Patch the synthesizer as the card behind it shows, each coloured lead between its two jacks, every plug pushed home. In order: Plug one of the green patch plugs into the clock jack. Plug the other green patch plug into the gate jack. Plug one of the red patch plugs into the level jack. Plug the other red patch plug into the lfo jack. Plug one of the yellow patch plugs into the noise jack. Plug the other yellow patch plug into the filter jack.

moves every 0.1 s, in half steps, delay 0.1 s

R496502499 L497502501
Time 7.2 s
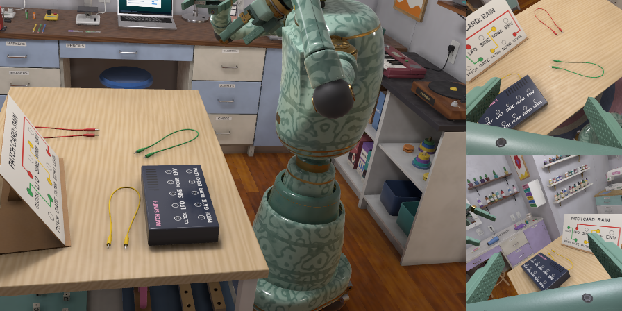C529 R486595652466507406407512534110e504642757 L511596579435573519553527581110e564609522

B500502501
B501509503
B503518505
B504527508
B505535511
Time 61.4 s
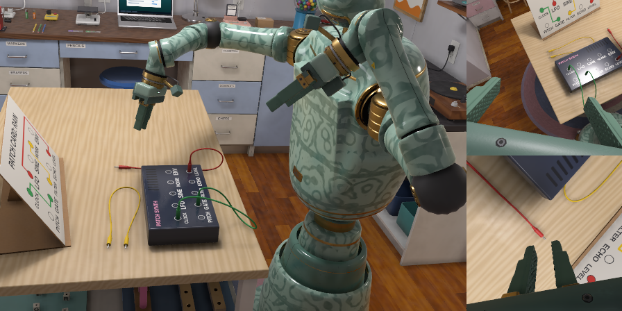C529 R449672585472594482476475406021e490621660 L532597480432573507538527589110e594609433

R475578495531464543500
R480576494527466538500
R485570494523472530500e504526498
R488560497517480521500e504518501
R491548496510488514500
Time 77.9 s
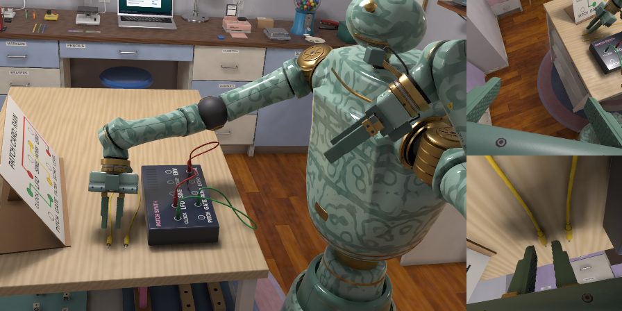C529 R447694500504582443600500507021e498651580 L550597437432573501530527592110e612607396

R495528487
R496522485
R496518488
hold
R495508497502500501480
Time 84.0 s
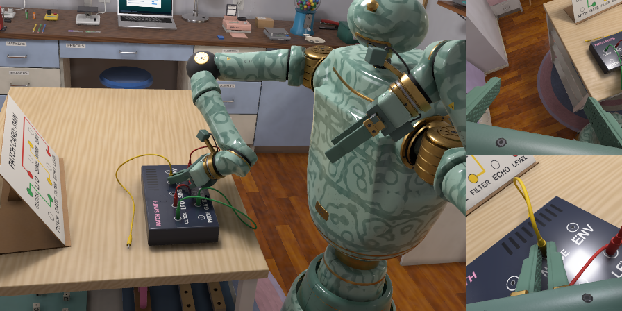C529 R478687551423555533539499592009e489622591 L551597437432573501530527592110e612607396

hold
R494514501
R494508501
R494504498
R494502498
hold
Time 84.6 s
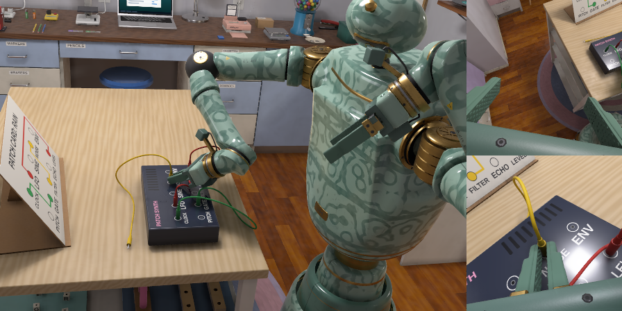C529 R478687551425557532539499592009e489622592 L550597437432573501530527592110e612607396

hold
R494504501500500500500
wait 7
R494504501500500500512
hold
hold
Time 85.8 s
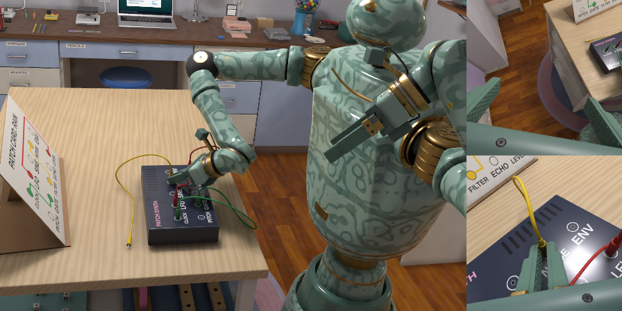C529 R478687551425557532539499592021e489622593 L550597437432573501530527592110e612607396

R494506501
hold
hold
R498502499498500499500
R510486492495502497500
R520464485490506493500
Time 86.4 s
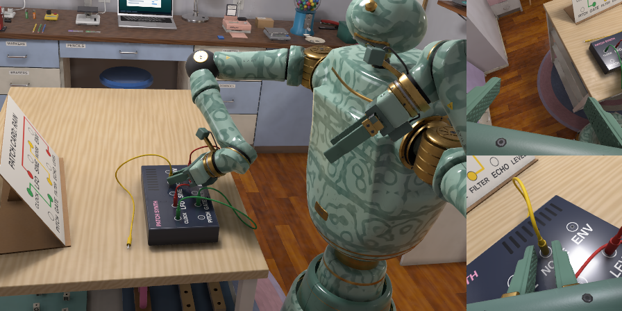C529 R479685550425558532539500592021e489620592 L550597437432573501530527592110e612607396

R521438473479516485500
R509420462470524477500
R490416454461530471500e501436506
R474422446457532468500
R459444433454532468500
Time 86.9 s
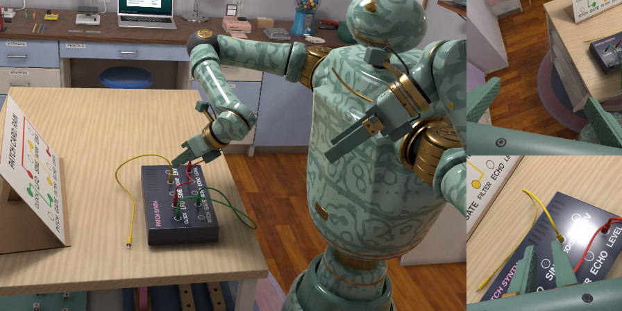C529 R480665540445579527559514579021e489608596 L550597437432573501530527592110e612607396

R449468419455530470500
R443494413455532470500
R442510412455532470500
R442524415455532470500
R447536418454532471500
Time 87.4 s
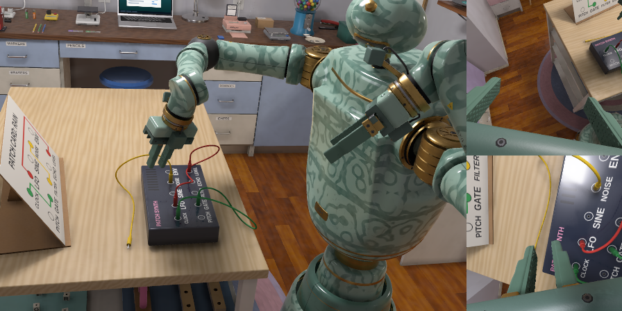C529 R467662518474597503584520551021e488615590 L550597437432573500530527592110e612607396

R453556427454532471500
R463574441454532471500
R473590458454532471500
R484598474456532472500
R490598486462528474500
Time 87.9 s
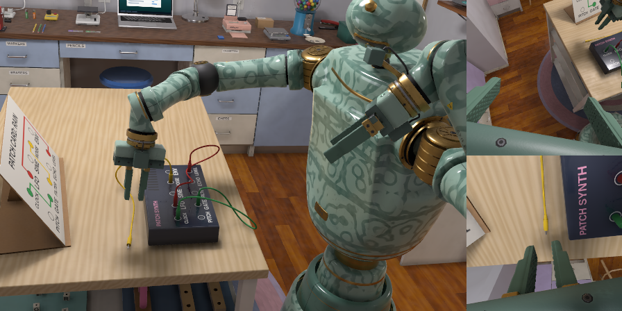C529 R460677504495596471597512521021e490628587 L550597437432573501530527592110e612607396

R492588490469524479500
R496570492479516485500
R497552493486510493500
R499532497
hold
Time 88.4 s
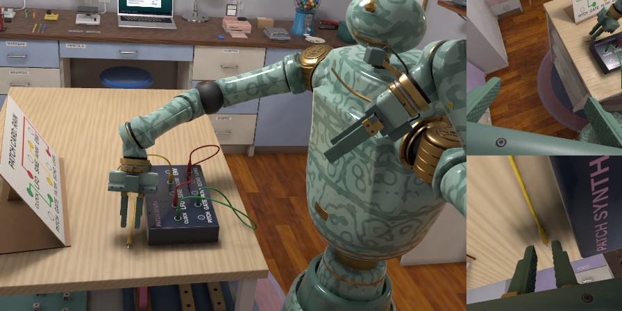C529 R459693501502587451600500503021e494643591 L550597437432573501530527592110e612607396

R496506502500500500500
hold
R496508499
R496520499501496498500
R496532495501494498500
R497534491
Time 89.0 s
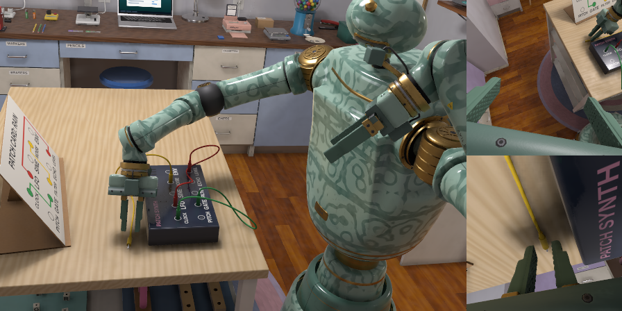C529 R459697501503587452600499505021e495645589 L550597437432573501530527592110e612607396

R496528488
R497522486
R498516489
R497510493
R496508495500500500479
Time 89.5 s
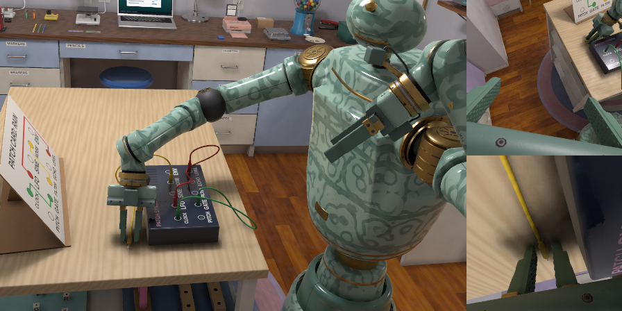C529 R459700499503588452600500505021e496647586 L551597437432573501530527592110e612607396

hold
hold
hold
hold
hold
R497482501503498502500
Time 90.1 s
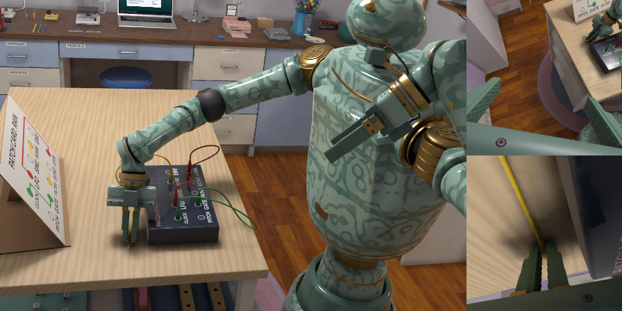C529 R459700498503588452600500506009e496647586 L550597437432573501530527592110e612607396

R499456504508494506500
R504422515520486514500
R514406529531478521500
R521398541541474528500
R528402548547470530500
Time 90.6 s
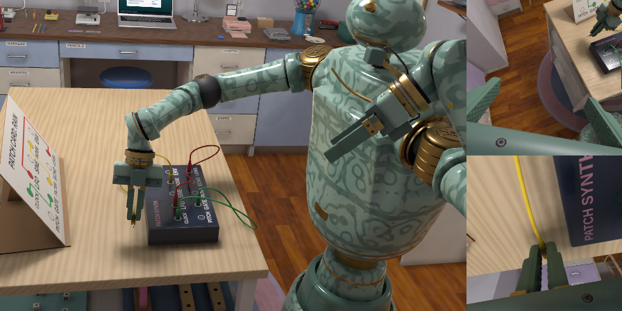C529 R462681503494595470597512520009e491633588 L550597437432573501530527592110e612607396

R534414557551470532500
R541428564550470534500
R550446573550468534500
R555464579549468531500
R557478580549470531500
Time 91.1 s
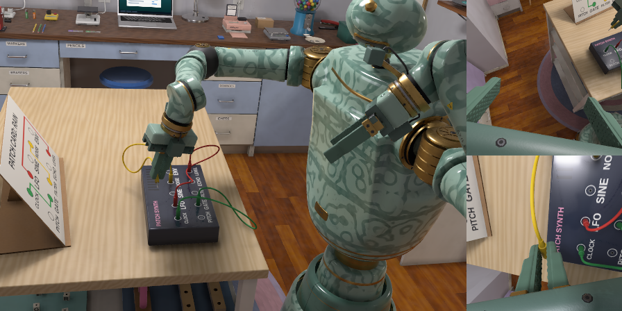C529 R475663519468594507581524554009e488614591 L550597437432573501530527592110e612607396

R560486579551470532500
R562492579550470534500
R562500579550470534500
R559520574550472534500
R551542564549472531500
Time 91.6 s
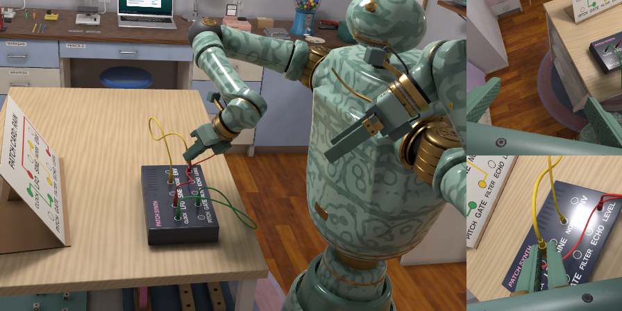C529 R492662539436571530556516582009e490596582 L550597437432573501530527592110e612607396

R532564539544476528500e530488346
R514576515535480524500e536528348
R503568502523486516500
R499550497513490509500
R498528499
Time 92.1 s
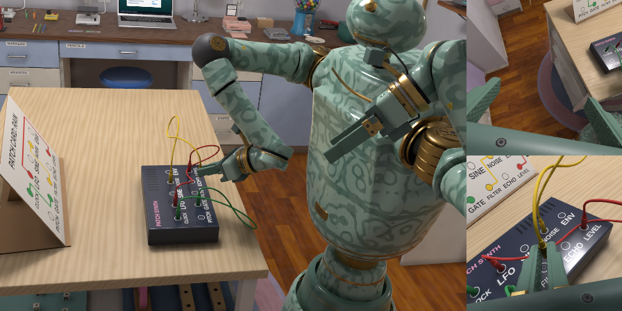C529 R497676543420549535540500592009e494602557 L550597437432573501530527592110e612607396

R497512501502498501500
hold
hold
hold
hold
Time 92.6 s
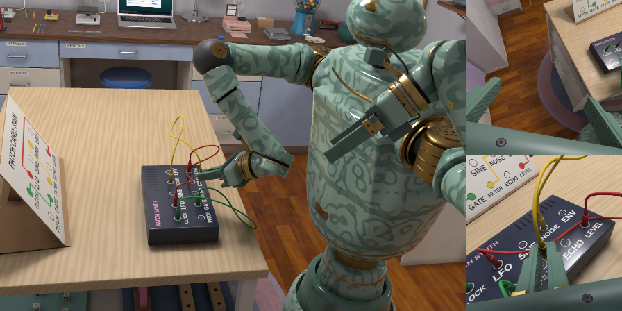C529 R497677543419548535539500592009e494603556 L550597437432573501530527592110e612607396

hold
R495504504
hold
hold
hold
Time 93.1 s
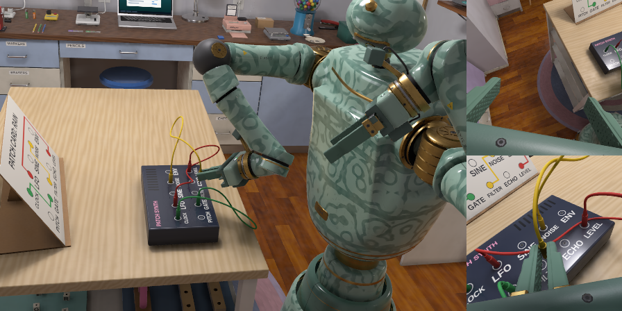C529 R497677544419548535539500592009e494603556 L550597437432573501530527592110e612607396

hold
hold
R497520498501500498500
R497532498
R493528495
R488514492
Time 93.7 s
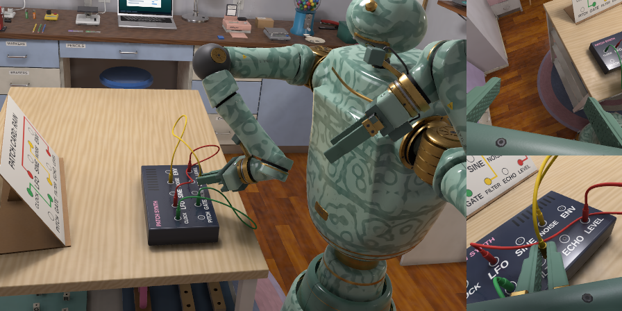C529 R497681543419548535539499592009e494607555 L550597437432573501530527592110e612607396

R483506489
R481502489e507500486
R486502493
hold
R496508499
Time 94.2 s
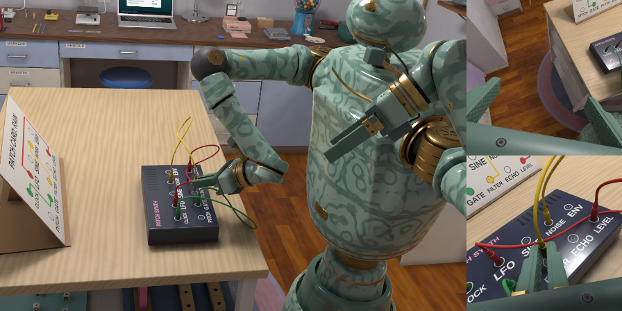C529 R494682541420548535539499592009e493608557 L550597437432573501530527592110e612607396

R497514501
R497516501
R496514502
hold
R494510501
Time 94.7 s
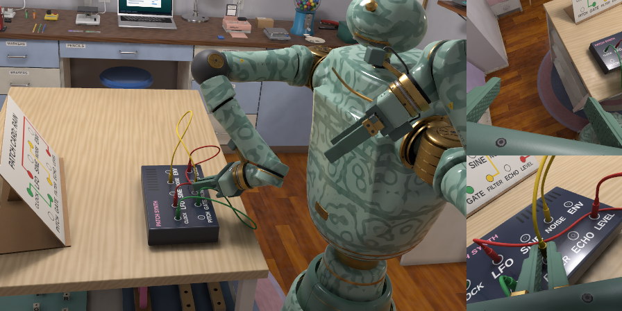C529 R494683541419547535539499592009e494610557 L551597437432573501530527592110e612607396

R494508501499500497500
hold
hold
hold
hold
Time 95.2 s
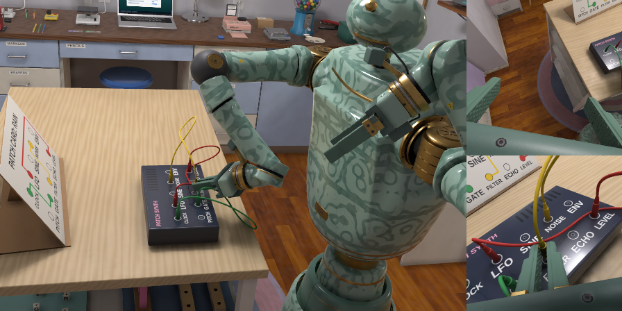C529 R494684541420548535539499592009e493610557 L550597437432573501530527592110e612607396

hold
hold
hold
hold
hold
R496512499
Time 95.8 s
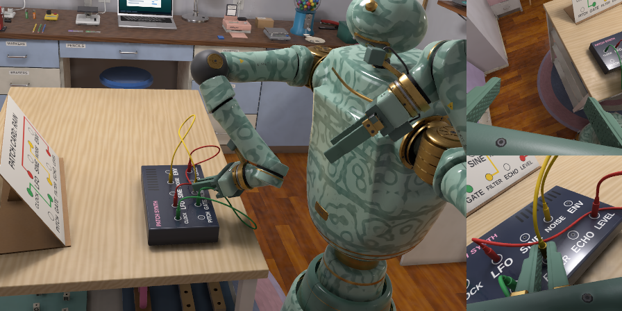C529 R494684541420548535539499592009e493610557 L550597437432573501530527592110e612607396

R497520501
R497526501
R496532502
R494532501
R494528501
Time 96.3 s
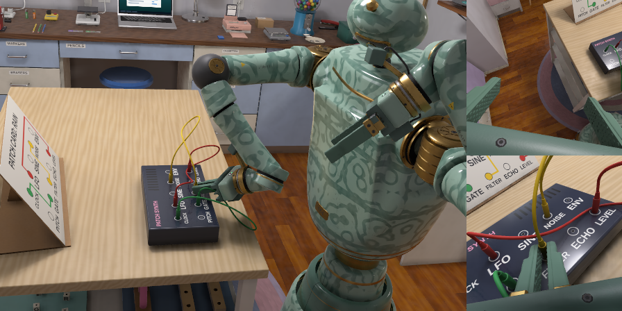C529 R494687541419546535539499592009e494613555 L551597437432573501530527592110e612607396

hold
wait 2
R494512501
R497504501
R496502499
R496500499
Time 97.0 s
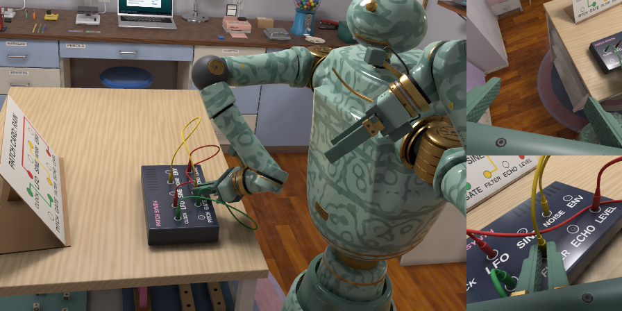C529 R494687541420548535539499592009e494613556 L550597437432573501530527592110e612607396

hold
hold
hold
R496504502500500500500
hold
hold
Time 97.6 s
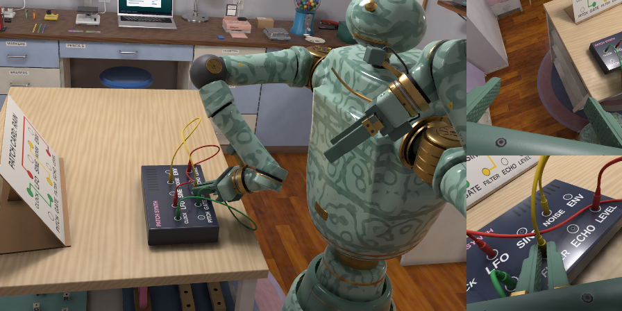C529 R494687541420549535539499592009e493613557 L550597437432573501530527592110e612607396

hold
R496504502500500500500
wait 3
R496504502500500500512
R497502501
R497502498
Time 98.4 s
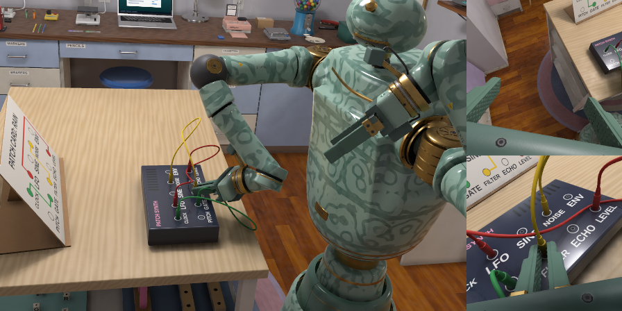C529 R494687541420549534539499592021e493613557 L550597437432573501530527592110e612607396

hold
hold
R497504501
R501500498
R513484492
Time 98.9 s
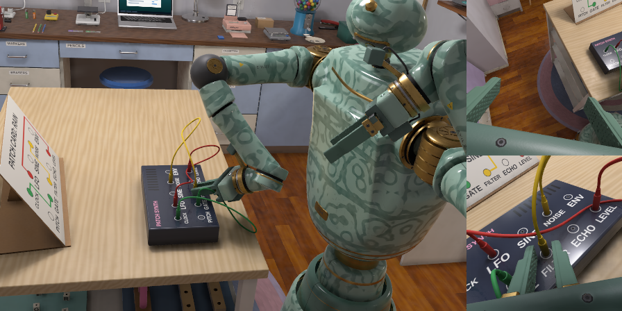C529 R495687540420549535539499592021e494612556 L550597437432573501530527592110e612607396

R526464486
R536438483
R536418486e546408444
R530406489e542400463
R520410492e540406477
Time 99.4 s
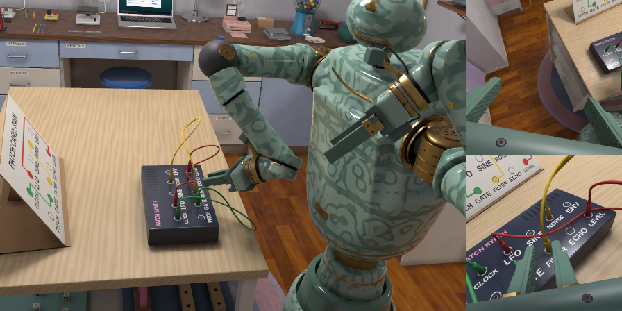C529 R503672537420549534539500592021e500594548 L550597437432573501530527592110e612607396

R508446496e526444484
R498480499e516484484
R497490501500502500540e511492483
R504452498500500500540e533444484
R512424493500500500540e556404482
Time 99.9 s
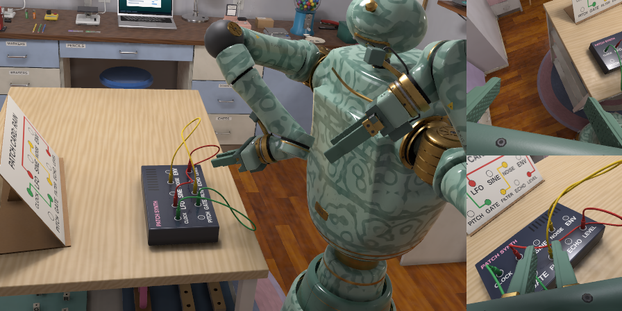C529 R506661536420549535539499592032e500589550 L550597437432573501530527592110e612607396

R513428495502500501540e564400481
R507452497500500500538e556428482
R498478499
hold
hold
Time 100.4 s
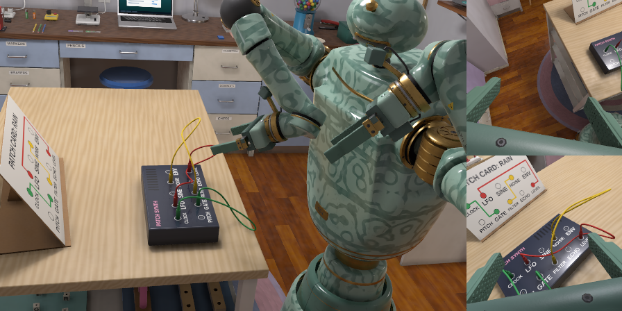C529 R509646534420549534539499592110e508572552 L550597437432573501530527592110e612607396

hold
hold
hold
hold
hold
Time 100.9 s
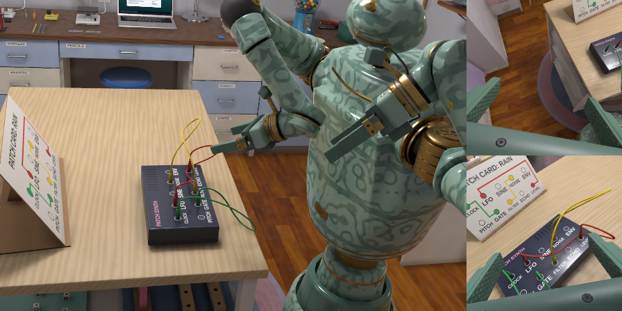C529 R509646534420549534539499592110e508572552 L550597437432573501530527592110e612607396

hold
hold
hold
hold
hold
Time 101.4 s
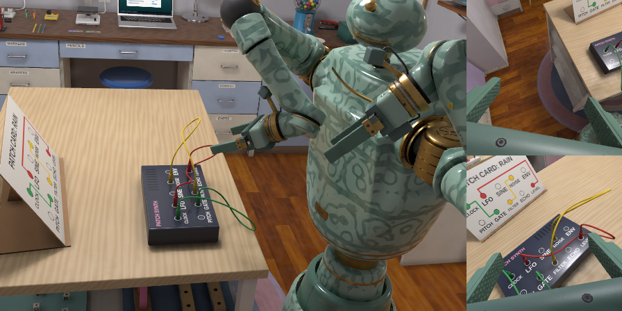C529 R509646534420549534539499592110e508572552 L550597437432573501530527592110e612607396

done
